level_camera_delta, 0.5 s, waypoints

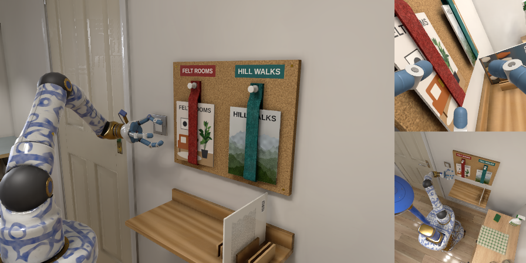R -152 236 1066, 91 -3 -42, -20 85 -49, 71, tips 0 -43 146, 38 22 147, -37 22 146. Base. Camera 554, 0 21 98, 100 0 0

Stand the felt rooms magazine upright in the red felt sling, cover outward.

R478500471500501500501t500500500i500500499m500500500 B500500500
